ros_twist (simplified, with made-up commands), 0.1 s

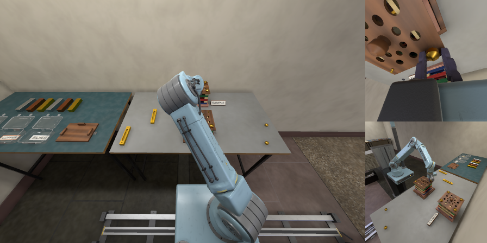R 599 121 162, 0 1 -100, 34 94 1, 28. Base. Camera 18 184 713, 66 0 -75, 0 -100 0

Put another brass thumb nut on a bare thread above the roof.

twist: {linear: {x: 0.000, y: -0.005, z: 0.001}, angular: {x: 0.00, y: 0.00, z: 0.00}}
gripper: {position: 0.036}
cmd_vel: {linear: {x: 0.000, y: 0.000}, angular: {z: 0.00}}
